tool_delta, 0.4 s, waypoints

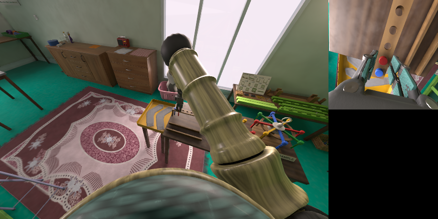R 143 742 737, 0 100 1, -35 1 -94, 38. Base. Head -8 46. Camera 871, 0 72 69, 100 0 0

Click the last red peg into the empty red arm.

R501500509500500499462 B500500500 E501500
